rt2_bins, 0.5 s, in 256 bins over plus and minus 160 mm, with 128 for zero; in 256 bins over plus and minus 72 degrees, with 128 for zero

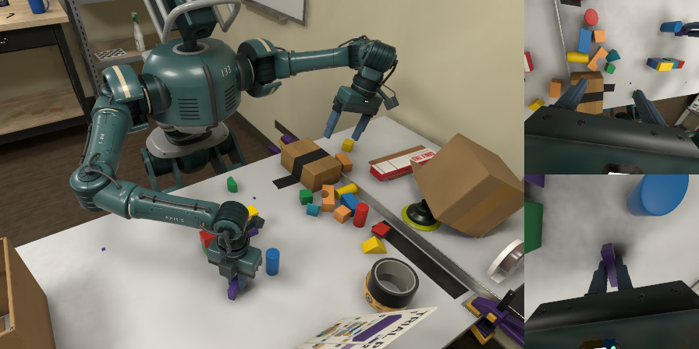R 549 -148 25, 0 1 -100, 81 58 1, 16. L 431 239 242, -7 -30 -95, -15 -94 31, 84. Base. Camera 999 -353 744, -67 41 -63, 52 85 0

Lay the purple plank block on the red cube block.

0 109 159 190 140 120 138 255 139 93 156 134 166 173 60 128 128 128
